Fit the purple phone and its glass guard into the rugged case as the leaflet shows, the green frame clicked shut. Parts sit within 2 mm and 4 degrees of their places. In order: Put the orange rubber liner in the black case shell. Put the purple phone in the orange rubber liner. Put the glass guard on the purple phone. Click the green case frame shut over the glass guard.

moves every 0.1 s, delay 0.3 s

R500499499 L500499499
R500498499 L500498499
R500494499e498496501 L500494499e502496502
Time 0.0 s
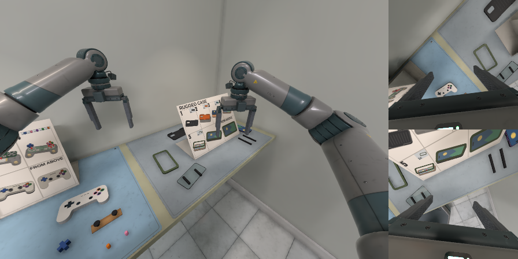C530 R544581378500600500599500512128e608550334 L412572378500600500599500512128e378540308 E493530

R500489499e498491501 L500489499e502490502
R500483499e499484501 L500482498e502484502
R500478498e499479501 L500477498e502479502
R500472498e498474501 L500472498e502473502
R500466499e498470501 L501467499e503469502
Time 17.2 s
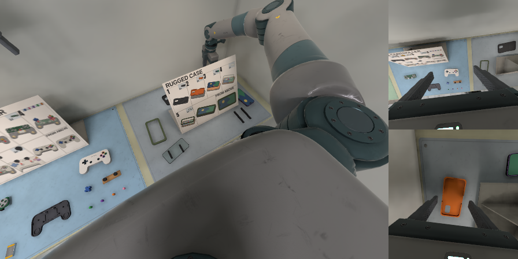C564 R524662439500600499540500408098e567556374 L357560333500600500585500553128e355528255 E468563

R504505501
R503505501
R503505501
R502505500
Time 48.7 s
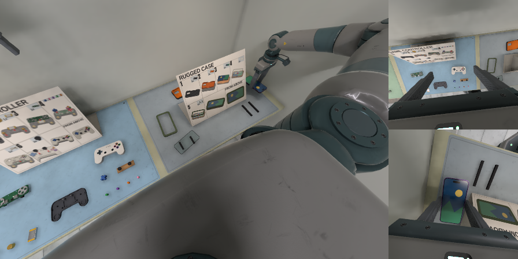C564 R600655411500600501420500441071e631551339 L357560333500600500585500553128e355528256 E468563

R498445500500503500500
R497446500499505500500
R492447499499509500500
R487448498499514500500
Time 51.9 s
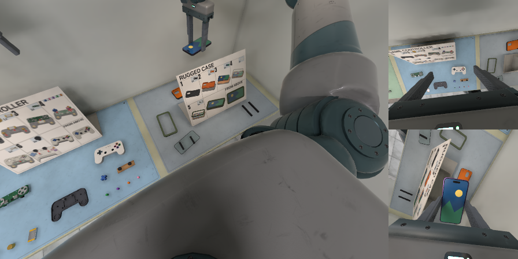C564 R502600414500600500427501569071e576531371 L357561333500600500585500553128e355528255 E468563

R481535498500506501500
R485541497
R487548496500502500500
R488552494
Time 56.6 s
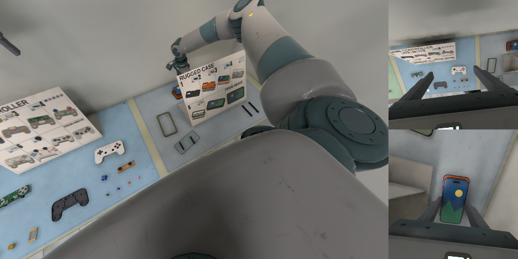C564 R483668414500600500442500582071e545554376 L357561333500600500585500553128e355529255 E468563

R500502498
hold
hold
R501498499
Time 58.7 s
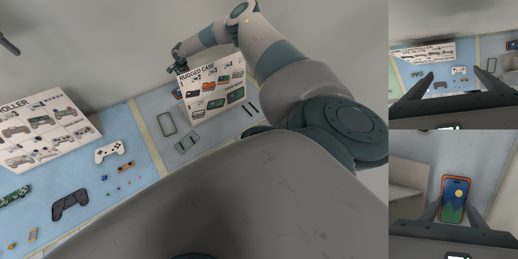C564 R483673414500600500442500582071e543558375 L357561333500600500585500553128e355529255 E468563

R501500499
R500500499
R500501499
hold
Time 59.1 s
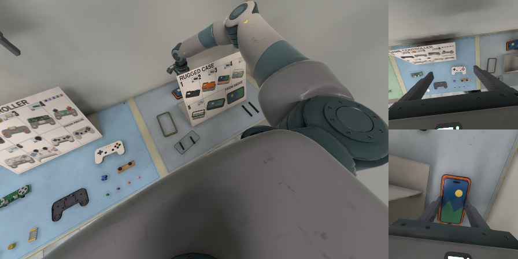C564 R483673414500600500442500581071e543559375 L357561333500600500585500553128e355529255 E468563

R500500499
hold
R501500499
hold
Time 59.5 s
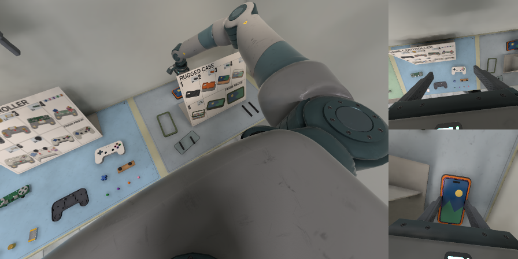C564 R483674414500600500442500582071e543559375 L357561333500600500585500553128e355529255 E468563

hold
R501501499
R501502499
R501503499
hold
R501504499
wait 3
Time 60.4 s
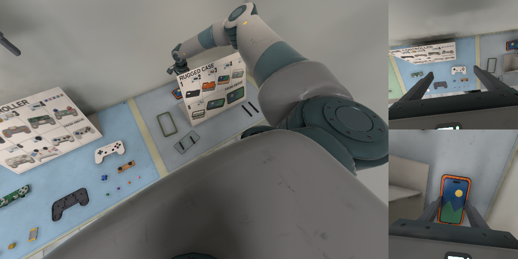C564 R483674414500600500442500582071e543559375 L357561333500600500585500553128e355529256 E468563

hold
hold
hold
R501503499
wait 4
R501500499
R502501499
hold
R501500499
hold
R501501499500500500516
hold
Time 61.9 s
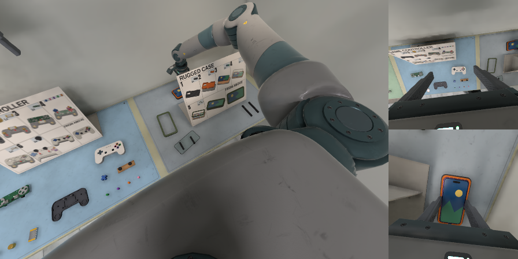C564 R483674414500600500442500582071e543559375 L357561333500600500585500553128e356529255 E468563

hold
hold
hold
hold
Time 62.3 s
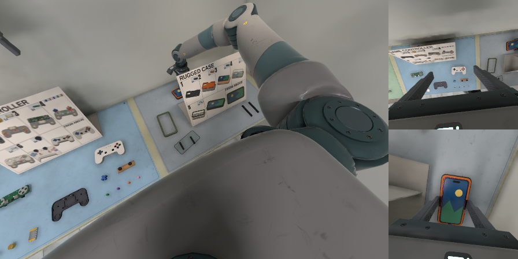C564 R483675414500600500442500582087e543560375 L357561333500600500585500553128e356529255 E468563

R501499499
R501495499
R501491499
R501482499
R501475499
R502466499
R502461500
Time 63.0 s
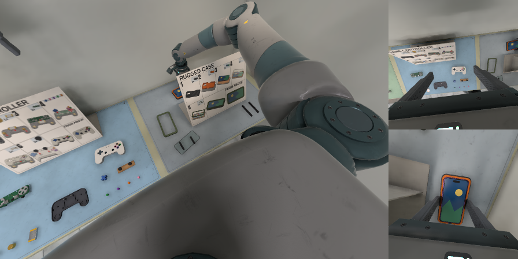C564 R483673414500600500442500582087e543559375 L357561333500600500585500553128e356529255 E468563

R501463499
R501467499
R500476499
R500484499
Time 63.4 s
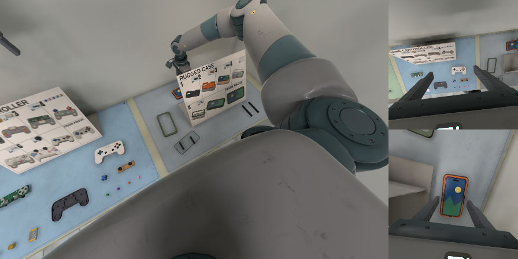C564 R483663414500600501442500582087e546553376 L357561333500600500585500553128e355529255 E468563

R500491499
hold
hold
hold
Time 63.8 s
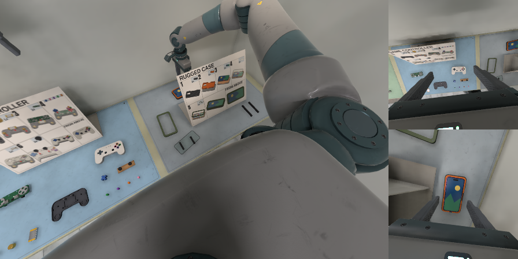C564 R483656414500600500442500582087e548547376 L357561333500600500585500553128e355529255 E468563

R496498496500499500500
R491497493500498500500
R480496488500496500500
R469494483500494500500
R455492476500491500500
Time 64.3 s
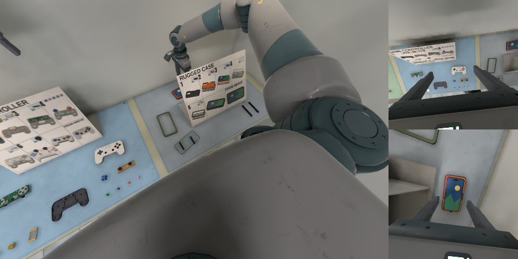C564 R483655414500600500442500581087e548547376 L357561333500600500585500553128e355529255 E468563

R445491471500488500500
R441491468500487500500e451499493
R444492466500487501500
R452492466500487501500
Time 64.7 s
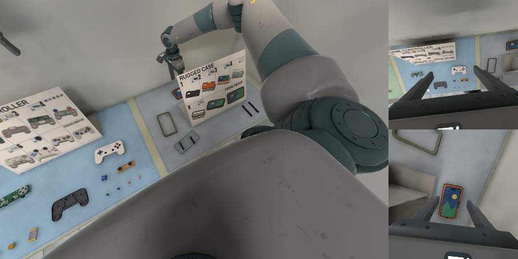C564 R472653408500600500436500577087e542546376 L357561333500600500585500553128e355529255 E468563

R463493466500486501500
R477493467500484500500
R488494468500482500500
R495494468500479500500
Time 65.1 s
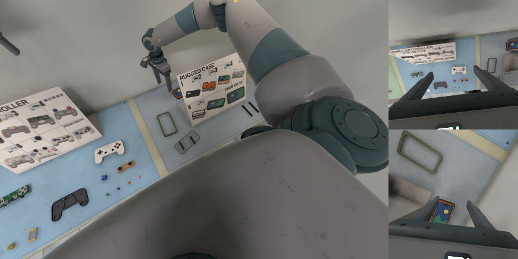C564 R454650398500600500425500566087e529545374 L357561333500600500585500553128e356528255 E468563

R499495468499477501500
R501496468499476501500
R502496468499476501500
R502496468500476500500
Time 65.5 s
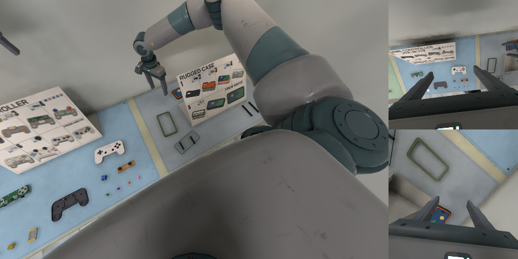C564 R449649389500600500414500552087e524543373 L357561333500600500585500553128e356528255 E468563

R502497469500475500500
R502497469500475500500
R502497470500475500500e496497499
R502497471500476500500e494494498
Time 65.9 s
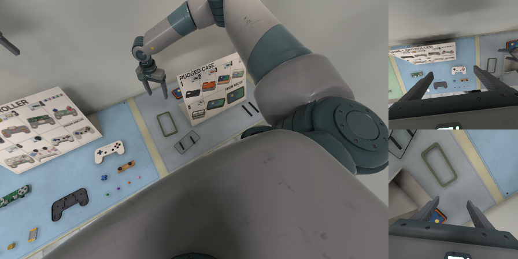C564 R449647377500600500403500523087e526541373 L357561333500600500585500553128e356528255 E468563

R502497472500476500500e493495498
R502497473500476500500e496499499
R502497473500476500500e496500499
R503497474500475500500e496500499
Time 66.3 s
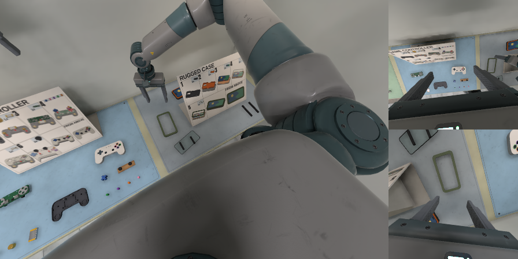C564 R450647368500600500400500495087e525539373 L357561333500600500585500553128e356528255 E468563

R503498474499475500500e496501499
R503497475499475500500e496500499
R502497476500476500500e496500499
R503497477500476500500e496499499
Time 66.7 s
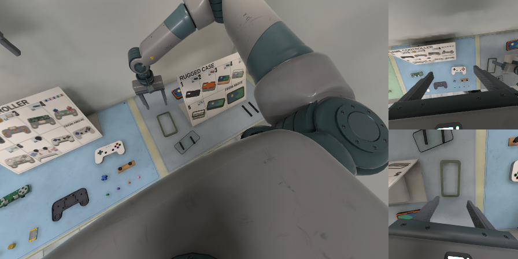C564 R450647359500600500406500467087e524538372 L357561333500600500585500553128e356529255 E468563

R503497477500476500500e496499499
R505498478500476500500e496500499
R505499478500476500500e496500499
R507500479500475500500e496501499
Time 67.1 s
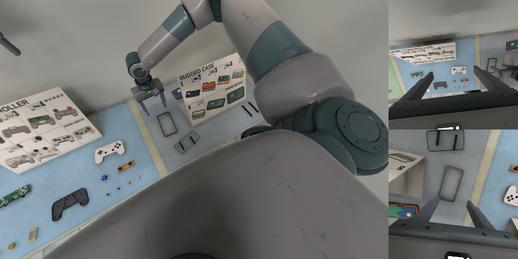C564 R451646352500600500417500445087e523537372 L357561333500600500585500553128e356529255 E468563

R509501480500475500500e497499499
R512501480500475500500
R513502480500476500500
R515501479499476500500
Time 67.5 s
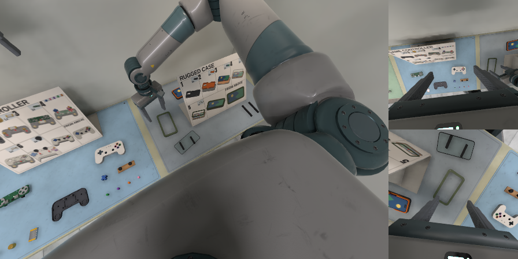C564 R452646345500600500435500424087e522536371 L357561333500600500585500553128e356529255 E468563

R516502480499476500500
R519503480499476500500
R520504480500475500500
R521505481500475500500e503501501
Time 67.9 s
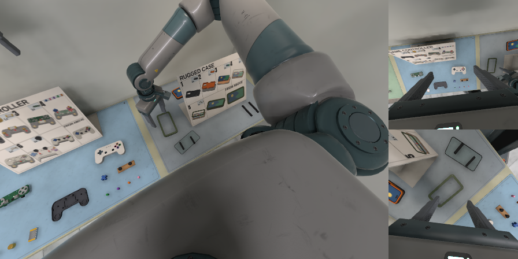C564 R456646338500600500462500407087e521536371 L357561333500600500585500553128e356529255 E468563

R522506482500475500500e503500501
R523506483500476500500e505500502
R524507484500476500500e507502503
R526507484500476500500e506502502
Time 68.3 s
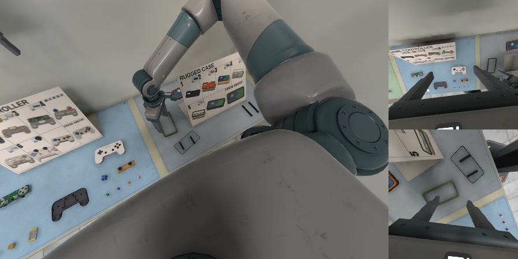C564 R462648332500600500490500401087e523536372 L357561333500600500585500553128e356529255 E468563

R527507483500476500500e508504503
R529507483500476500500e515515505
R529507483500476500500e518520506
R530509483500475500500e519523506
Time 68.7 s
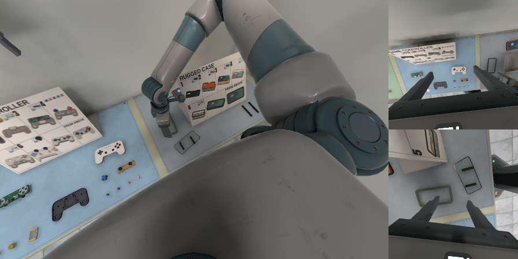C564 R470651327500600500518500402087e524536372 L357561333500600500585500553128e356529255 E468563

R531509485500476500500e521525505
R530509485500477500500e520521505
R528507486500479500500e517515504
R524506489500482500500e516516502
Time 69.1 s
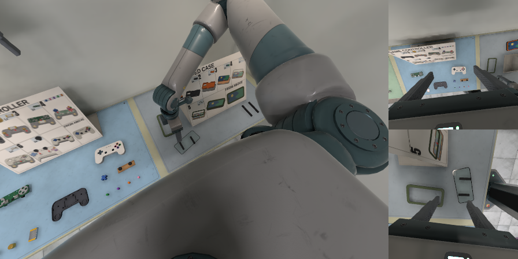C564 R478653322499600500541500409087e529541374 L357561333500600500585500553128e356529255 E468563

R520505491500485500500e518519502
R514503494500489500500e515514502
R510502496500493500500e510509501
R506501498500496500500
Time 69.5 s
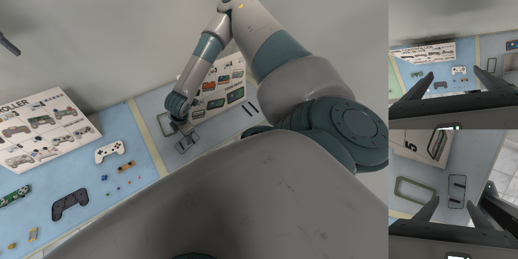C564 R487656318499600499563500422087e535548375 L357561333500600500585500553128e356529255 E468563

hold
hold
hold
hold
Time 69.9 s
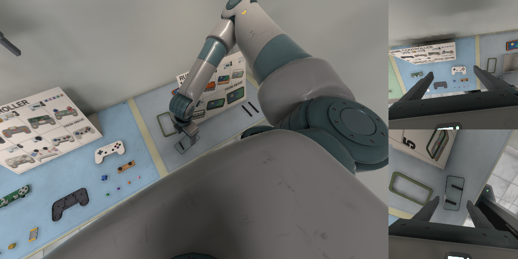C564 R491657316499600499570500429087e539552375 L357561333500600500585500553128e355529255 E468563

hold
hold
R501500499
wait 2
R501502500500500500496
R501504500
R501507501
R502510501
R502515501
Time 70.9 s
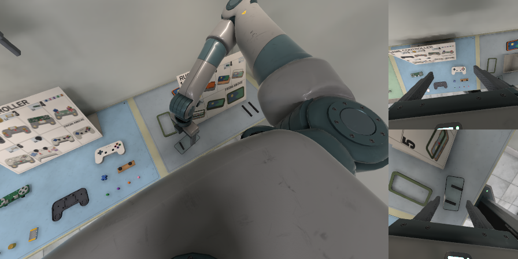C564 R491657316499600499571500429083e539552376 L357561333500600500585500553128e356529256 E468563

R502518501e504520498
R502520501501501500500e507524499
R502519500e508526498
R501516501e507521498
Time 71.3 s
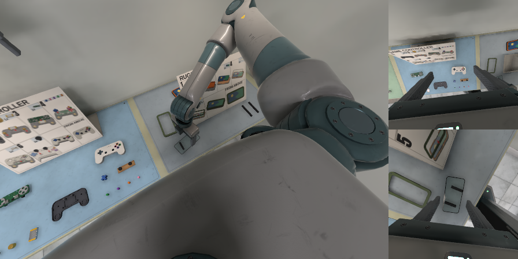C564 R491660317500600499571500429083e540555375 L357561333500600500585500553128e356529256 E468563

R501513500
R501509500500500500500
hold
R500502499
